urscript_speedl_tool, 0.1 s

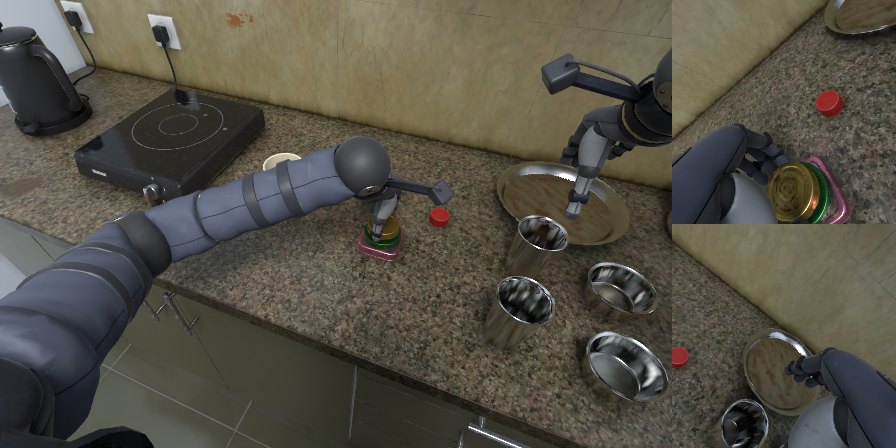R 319 319 381, 0 100 0, 38 0 93, 96, tips 15 -12 123, 21 106 124, 4 106 125, -13 107 122, -28 104 102. L 85 476 456, 0 100 -1, -38 -1 -92, 53, tips 15 -14 124, 21 -82 125, 3 -81 125, -12 -76 122, -27 -78 109. Camera 532, 0 73 69, 100 0 0

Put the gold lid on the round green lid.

speedl(in_tool([0.000, 0.000, 0.000, 0.00, 0.00, 0.00]), a=5) # right
rq_move(0) # right
set_thumb([0.000, 0.000, 0.000]) # right
set_index([0.000, 0.000, 0.000]) # right
set_middle([0.000, 0.000, 0.000]) # right
set_ring([0.000, 0.000, 0.000]) # right
set_little([0.000, 0.000, 0.000]) # right
speedl(in_tool([0.004, -0.006, 0.017, 0.00, 0.00, 0.00]), a=5) # left
rq_move(154) # left
set_thumb([0.000, 0.000, 0.000]) # left
set_index([0.000, 0.000, 0.000]) # left
set_middle([0.000, 0.000, 0.000]) # left
set_ring([0.000, 0.000, 0.000]) # left
set_little([0.000, 0.000, 0.000]) # left
